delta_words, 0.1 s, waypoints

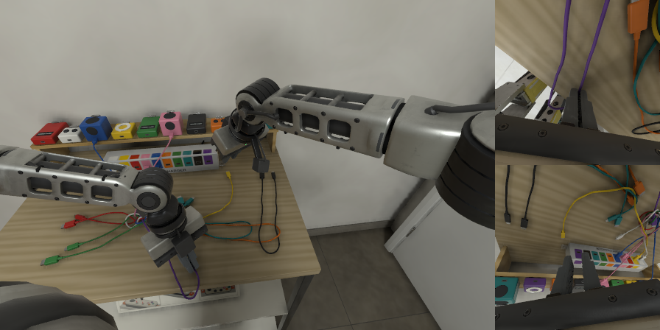R -46 343 414, -31 87 39, -78 0 -63, 15. L -123 480 207, 18 96 -19, 73 0 68, 2. Base. Head 25 42. Camera 504, 0 67 74, 100 0 0

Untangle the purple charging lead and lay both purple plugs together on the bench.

R right 0 tipaway 0 L right 8 up 1 near 11 tipnear 1 cw 1 close 2 B500500500 E497499
